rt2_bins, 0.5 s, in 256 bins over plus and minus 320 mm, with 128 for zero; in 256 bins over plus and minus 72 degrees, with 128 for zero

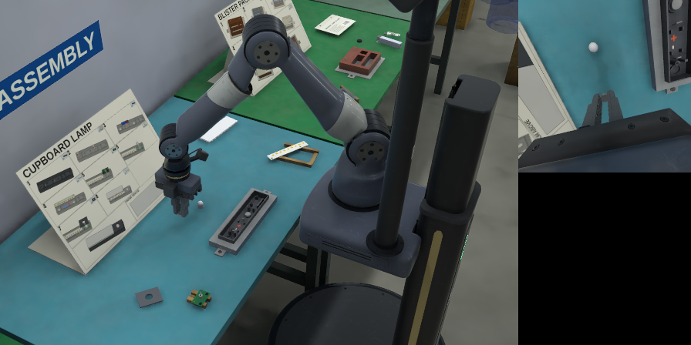R 464 237 54, 0 0 -100, -100 1 0, 14. Base. Camera -289 1272 1204, 35 -69 -63, -89 -45 0

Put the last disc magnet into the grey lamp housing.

0 82 127 136 128 128 128 231 128 128 128
